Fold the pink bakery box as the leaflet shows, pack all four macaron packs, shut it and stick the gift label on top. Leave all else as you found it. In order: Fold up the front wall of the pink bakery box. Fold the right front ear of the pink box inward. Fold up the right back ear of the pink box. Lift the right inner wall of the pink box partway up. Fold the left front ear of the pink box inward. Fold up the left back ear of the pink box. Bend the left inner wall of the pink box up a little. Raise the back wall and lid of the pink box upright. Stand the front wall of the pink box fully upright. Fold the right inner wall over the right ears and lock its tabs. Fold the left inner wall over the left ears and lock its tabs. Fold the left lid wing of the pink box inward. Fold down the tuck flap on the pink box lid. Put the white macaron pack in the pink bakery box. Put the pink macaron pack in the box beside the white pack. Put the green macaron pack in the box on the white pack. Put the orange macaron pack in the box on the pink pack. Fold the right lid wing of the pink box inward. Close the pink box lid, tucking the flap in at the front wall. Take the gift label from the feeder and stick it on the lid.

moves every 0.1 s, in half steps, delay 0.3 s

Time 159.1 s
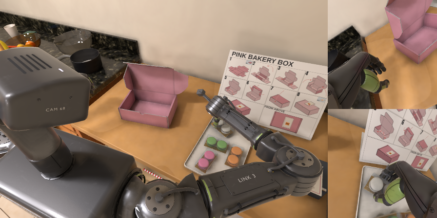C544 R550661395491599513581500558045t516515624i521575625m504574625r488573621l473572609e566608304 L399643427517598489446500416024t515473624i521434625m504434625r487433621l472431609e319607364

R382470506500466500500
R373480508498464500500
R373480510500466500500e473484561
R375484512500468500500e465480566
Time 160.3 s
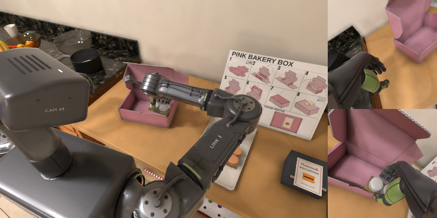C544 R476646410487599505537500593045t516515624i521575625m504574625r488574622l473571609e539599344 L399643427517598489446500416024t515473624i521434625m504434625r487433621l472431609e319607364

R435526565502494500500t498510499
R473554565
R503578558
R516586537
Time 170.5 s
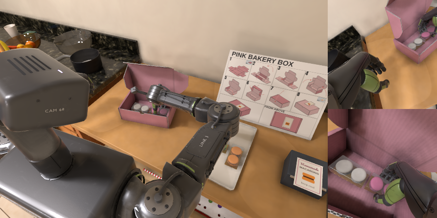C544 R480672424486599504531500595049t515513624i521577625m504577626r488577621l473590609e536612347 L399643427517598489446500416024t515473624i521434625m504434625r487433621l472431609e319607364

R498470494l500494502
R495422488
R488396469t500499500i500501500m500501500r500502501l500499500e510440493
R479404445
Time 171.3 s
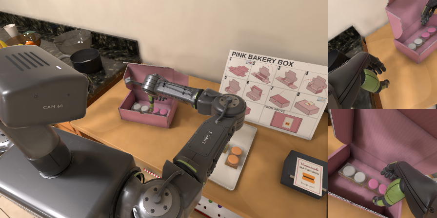C544 R477652416486599505531500595066t515506624i521587625m504587625r488588622l472590609e540601343 L399643427517598489446500416024t515473624i521434625m504434625r487433621l472431609e319606364

R610502423500506500500e577502396
R610504427500506500500
R608510427498508500500
R608512427498508500500
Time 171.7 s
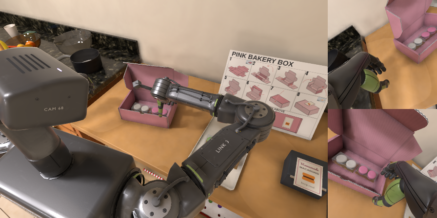C544 R491650402486599505534500594066t515506624i521587625m504587625r488588622l472590609e552600330 L399643427517598489446500416024t515473624i521434625m504434625r487433621l472431609e319607364

R610514427498508500500
R610514427500508500500e525508369
R610514425500508500500
R608512427500508500500
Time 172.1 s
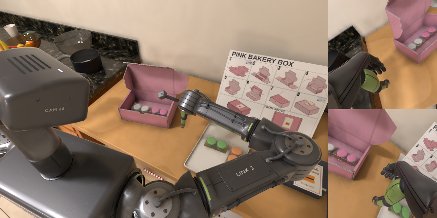C544 R515652386486599506539500592066t515506624i521587625m504587625r488588622l472590609e565603305 L399643427517598489446500416024t515473624i521434625m504434625r487433621l472431609e319607364

R585510442498506500500
R546504468
R514500491
R502500500
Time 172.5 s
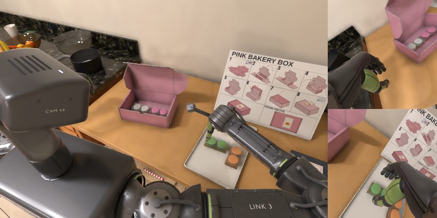C544 R538655371486599507545500589066t515506624i521587625m504587625r488588622l472590609e568606276 L399643427517598489446500416024t515473624i521434625m504434625r487433621l472431609e319607364

hold
hold
R500498498
R494514508
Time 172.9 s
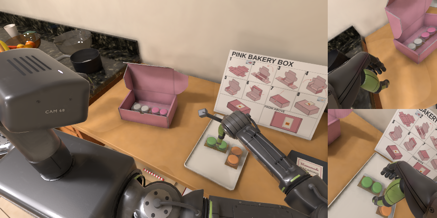C544 R544656367486599506546501589066t515506624i521587625m504587625r488588622l472590609e568606270 L399643427517598489446500416024t515473624i521434625m504434625r487433621l472431609e319607364

R481542525502500498500
R477562527
R485566515
R496550504
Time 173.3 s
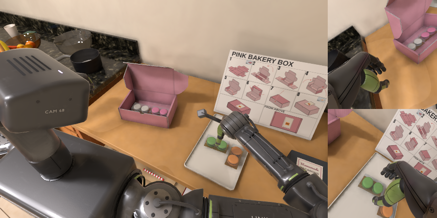C544 R543658368486599506546501589066t515506624i521587625m504587625r488588622l472590609e568607271 L399643427517598489446500416024t515473624i521434625m504434625r487433621l472431609e319607364

R500524498
hold
hold
Rt500505500i500494500m500495500r500496500l500493501
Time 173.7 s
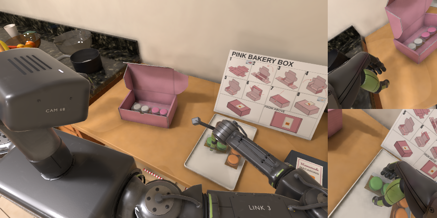C544 R540671371487599506546500589066t515506624i521587625m504587625r488588622l472590609e568610277 L399643427517598489446500416024t515473624i521434625m504434625r487433621l472431609e319607364

hold
Rt500505500i500494500m500495500r500496500l500494500
Rt500504500i500495500m500495500r500495500l500496500
Rt500504500i500495500m500495500r500495500l500496500
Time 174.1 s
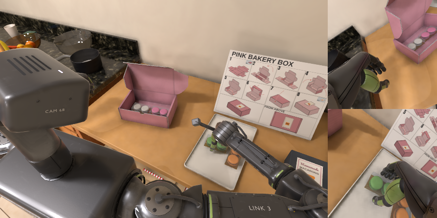C544 R540671371487599507546500589061t515508624i521584625m504585625r488586622l473586609e568610277 L399643427517598489446500416024t515473624i521434625m504434625r487433621l472431609e319607364

Rt500504500i500495500m500495500r500495500l500495500
Rt500504500i500495500m500495500r500495500
Rt500504500i500499500m500495500r500495500l500496500
Rt500499500i500501500m500495500r500494500l500495500
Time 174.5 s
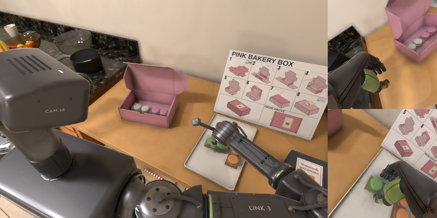C544 R540671371487599507546500589048t515514624i521577625m504578625r488580622l473579609e568610277 L399643427517598489446500416024t515473624i521434625m504434625r487433621l472431609e319607364

Rt500504500i500498500m500500499r500494500
Rt501509499i500496499m500500499r500498499l500498500
Rt500511499i500495500r500499499
Rt500511499m500498500l500499500
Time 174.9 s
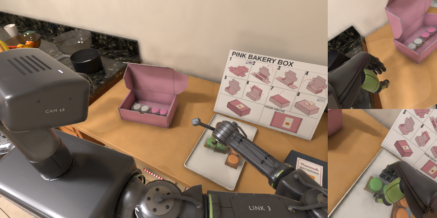C544 R540671371487599507546500589047t515513625i521576625m504575626r488575622l473574609e568610277 L399643427517598489446500416024t515473624i521434625m504434625r487433621l472431609e319607364

Ri500495500m500497500r500499500
Rt499509499
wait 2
R486452507
R471408517e501470524 Le500498500
R448404529500496500500e499462550
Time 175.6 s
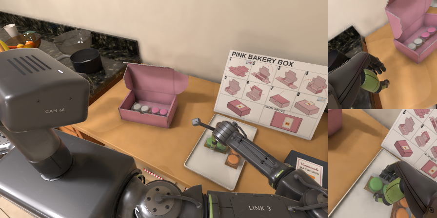C544 R540671371487599507546500589045t515515625i521575626m504575625r487575622l472572609e568610277 L399643427517598489446500416024t515473624i521434625m504434625r487433621l472431609e319607364

R430426540500494500500
R411452552500492500500
R397470561500490500500
R391480565500490500500
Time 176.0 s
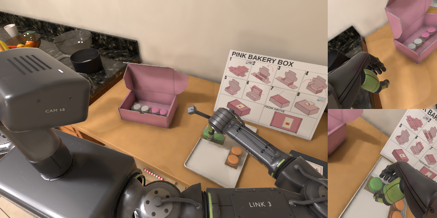C544 R532655376487599507544500590045t515515625i521575626m504575625r487575622l472572609e568604287 L399643427517598489446500416024t515473624i521434625m504434625r487433621l472431609e319607364

R391482563502492500500e456482622
R389484560502492500500e446478615
R387486558500492500500
R387490556500494500500
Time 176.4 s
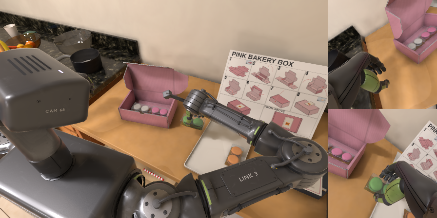C544 R511649390487599506538500592045t515515625i521575626m504575625r487575622l472572609e562600313 L399643427517598489446500416024t515473624i521434625m504434625r487433621l472431609e319607364

R387492556502496502500
R385496556502496502500e411494590
R387498556e404492581
R387500556502498500500e394498575
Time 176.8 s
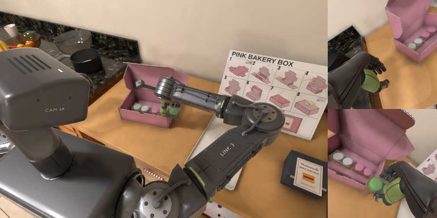C544 R489647402487599505534500594045t515515625i521575626m504575625r487575622l472572609e551598331 L399643427517598489446500416024t515473624i521434625m504434625r487433621l472431609e319607364

R397506557e399506561
R431526563500498500500
R471550567
R499568556
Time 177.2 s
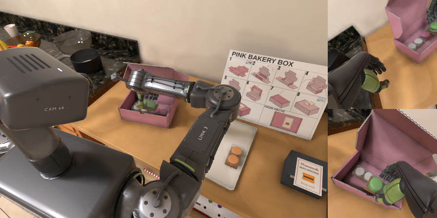C544 R465647415486599505532500595045t515515625i521575626m504575625r487575622l472572609e530597350 L399643427517598489446500416024t515473624i521434625m504434625r487433621l472431609e319607364

R512572539
R511556519t498509499
R506534504
R502512498
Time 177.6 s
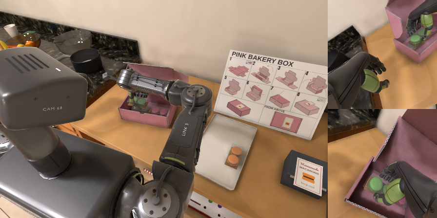C544 R455658429487599504531501595045t515515625i521575626m504575625r487575622l472572609e516606357 L399643427517598489446500416024t515473624i521434625m504434625r487433621l472431609e319607364

R502504496
hold
hold
Rt500507499i500496499
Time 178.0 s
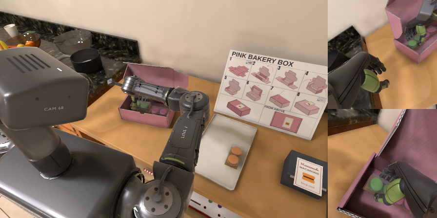C544 R456664431487599505531500595045t514515625i521575626m504575625r487575622l472572609e516609357 L399643427517598489446500416024t515473624i521434625m504434625r487433621l472431609e319607364

Rt500502500i500499500m500499500r500499500
Rt500499500i500501500m500501500r500501500l500501500
Rt500497500i500504500m500504500r500504500l500504500
Rt500495500i500505500m500506500r500506500l500505500
Rt500491500i500511500m500510500r500511500l500514500
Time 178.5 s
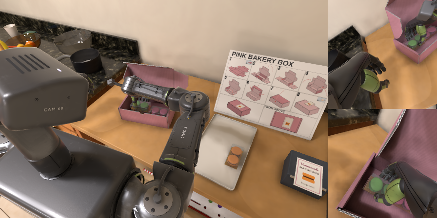C544 R456664431487599505531499595046t514514624i521575625m504575625r487575622l473572609e515609357 L399643427517598489446500416024t515473624i521434625m504434625r487433621l472431609e319607364

Rt500495500i500508500l500511500
Rt501498500
R502488494l500503500
R497452482e506468496
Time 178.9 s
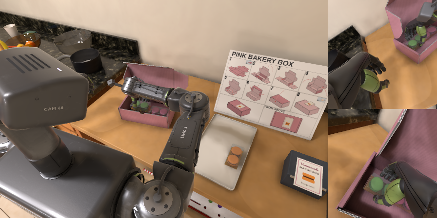C544 R456665431487599505531500595061t514507625i521584626m504584625r487584622l472584610e516609357 L399643427517598489446500416024t515473624i521434625m504434625r487433621l472431609e319607364

R494416464t500499500i500501500m500501500r500501500l500502500e514446493
R507422440500496500500
R530448423500490500500
R570476423500482500500
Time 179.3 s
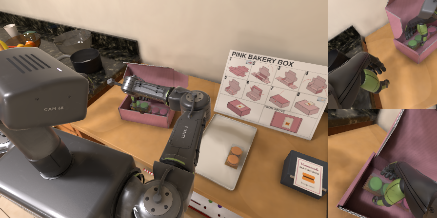C544 R456661430486599505531500595064t515507625i521586626m504586625r487587622l472589609e516606357 L399643427517598489446500416024t515473624i521434625m504434625r487433621l472431609e319607364

R604490433500476500500e612494430
R619498440500474502500
R619498440498474500500
R617500438498472500500
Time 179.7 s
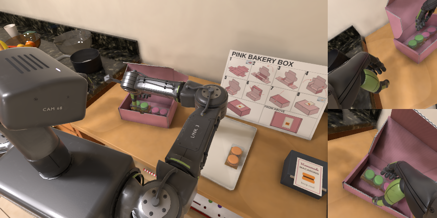C544 R462649416486599505524499597066t515506625i521587626m504587625r487588622l473589609e530599350 L399643427517598489446500416024t515473624i521434625m504434625r487433621l472431609e319607364

R613500436500468500500e582508386
R614504434500464500500e570510379
R614504434500462500500e556514379
R614508434500458500500e542516382
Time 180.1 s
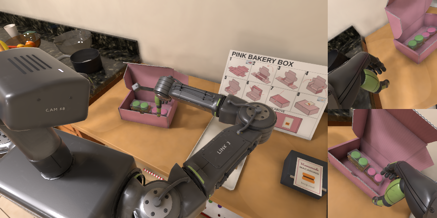C544 R487649403486599501505499600066t515506625i521587626m504587625r487588622l473589609e553601329 L399643427517598489446500416024t515473624i521434625m504434625r487433621l472431609e319607364

R612508432500454500500
R610508431500450500500
R610508429500450498500
R610510429498450498500
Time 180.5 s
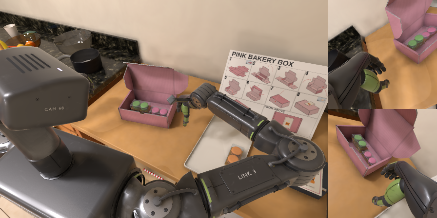C544 R511651389485599497477499597066t515506625i521587626m504587625r487588622l473589609e566604302 L399643427517598489446500416024t515473624i521434625m504434625r487433621l472431609e319607364

R608510429498450500500
R606510429500448500500e501502472
R604510431500450500500
R589508440500458500500
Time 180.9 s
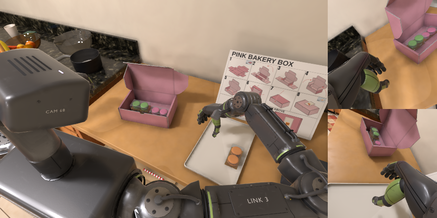C544 R535653374488599492445500583066t515506625i521587626m504587625r487588622l473589609e569608285 L399643427517598489446500416024t515473624i521434625m504434625r487433621l472431609e319607364

R568508453498466498500
R539502474498480498500
R512500491
hold
